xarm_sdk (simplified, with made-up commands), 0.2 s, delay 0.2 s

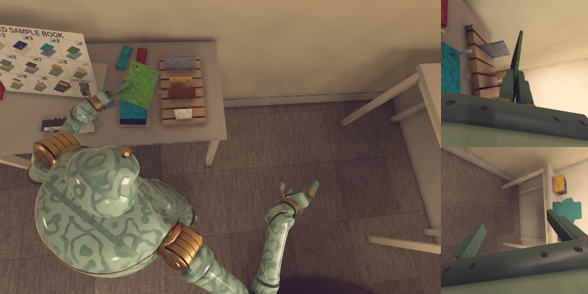R 478 -488 204, 82 -21 -53, 46 -30 84, 110. L 405 340 160, 97 -23 0, -10 -40 91, 7. Base. Camera 166 -213 1102, 27 8 -96, 59 -80 10
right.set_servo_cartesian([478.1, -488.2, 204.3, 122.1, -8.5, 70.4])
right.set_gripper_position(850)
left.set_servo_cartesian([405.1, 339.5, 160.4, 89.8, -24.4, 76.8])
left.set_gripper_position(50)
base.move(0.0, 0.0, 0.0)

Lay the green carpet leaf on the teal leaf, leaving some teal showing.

right.set_servo_cartesian([478.2, -488.3, 204.2, 122.1, -8.5, 70.4])
left.set_servo_cartesian([386.9, 362.2, 126.8, 88.6, -10.6, 86.6])
left.set_gripper_position(0)
base.move(-0.2, 0.1, 0.0)
